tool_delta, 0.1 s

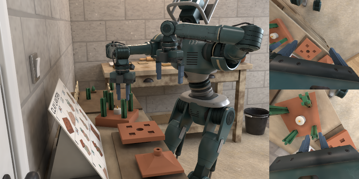R -62 338 1197, 0 100 -1, 96 0 -27, 31. L 140 233 1101, 0 100 0, 65 0 -76, 110. Base. Camera 479, -1 24 97, 100 3 0

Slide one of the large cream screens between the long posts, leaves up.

R509479482500500497500 L500500500 B500500500
